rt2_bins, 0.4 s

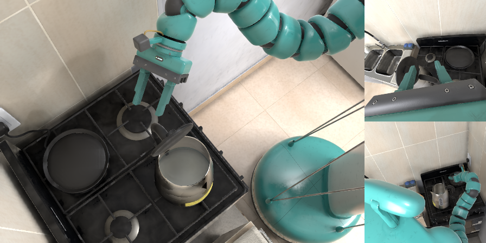R 706 99 361, 23 77 -60, 92 -38 -13, 48. Camera 597 395 1113, 4 -33 -94, -99 -13 0

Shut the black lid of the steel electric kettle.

0 131 128 109 109 103 146 144
